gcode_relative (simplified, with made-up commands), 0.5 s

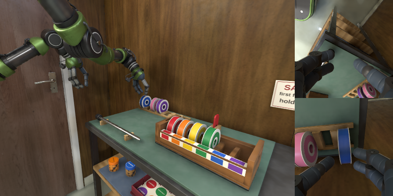R 743 -175 980, 33 -11 -94, 31 95 0, 29, tips 0 -24 145, 12 23 146, -12 22 147. L 486 32 1043, 14 -24 -96, 97 21 9, 30, tips 0 24 146, 12 -23 147, -12 -23 147. Base. Camera -22 -604 1155, 86 45 -24, 46 -89 1

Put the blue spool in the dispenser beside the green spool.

T1 G91 G1 X5.5 Y0.5 Z-18.6 A0.5 B0.5 C0.0 S26.5
T1 M100 (thumb) 0.0 0.7 0.1
T1 M100 (index) 0.0 -1.3 -0.3
T1 M100 (middle) 0.0 -1.8 -0.3
T2 G91 G1 X0.0 Y0.0 Z0.0 A0.0 B0.0 C0.0 S30.2
